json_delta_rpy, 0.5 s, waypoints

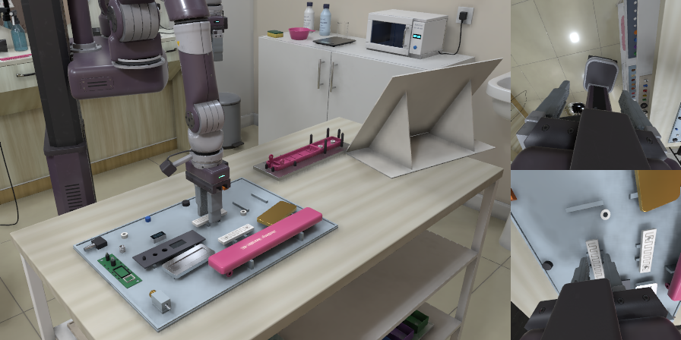R 142 -521 29, 0 0 -100, 39 -92 0, 29. L 333 108 236, 0 0 -100, 0 -100 0, 94. Base. Camera -70 -1414 572, 30 85 -43, 94 -34 0

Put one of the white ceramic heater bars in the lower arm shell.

{"right": {"position": {"x": -0.1, "y": 0.1, "z": 10.3}, "rotation": {"roll": -0.2, "pitch": 0.0, "yaw": -0.5}, "grip": 0.00}, "left": {"position": {"x": 0.3, "y": -0.1, "z": -0.1}}, "base": {"forward": -0.2, "left": -0.1, "turn_left": 0.0}}
